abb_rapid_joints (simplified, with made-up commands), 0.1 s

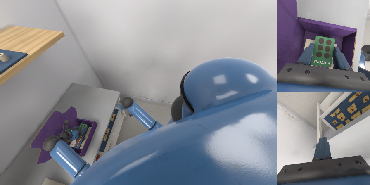R joints -18 -10 120 -4 -86 7, 443 -114 935, 41 6 -91, -17 99 0, 0. L joints 20 -5 109 27 -90 119, 466 247 911, 36 -35 -87, -70 -72 1, 53. Torso joints 763. Base. Head -34 57. Camera 88 -39 1675, 45 -30 -84, -56 -83 0
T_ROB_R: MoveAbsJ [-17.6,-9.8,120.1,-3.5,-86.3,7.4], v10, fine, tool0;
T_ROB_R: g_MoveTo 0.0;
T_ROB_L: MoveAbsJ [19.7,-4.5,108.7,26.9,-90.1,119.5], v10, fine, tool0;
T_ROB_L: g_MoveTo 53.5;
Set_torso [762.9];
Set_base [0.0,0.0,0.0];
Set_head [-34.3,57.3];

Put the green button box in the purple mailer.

T_ROB_R: g_MoveTo 1.3;
T_ROB_L: MoveAbsJ [19.6,-5.0,105.3,26.8,-86.5,117.8], v200, fine, tool0;
T_ROB_L: g_MoveTo 48.9;
Set_base [-0.1,0.1,0.0];
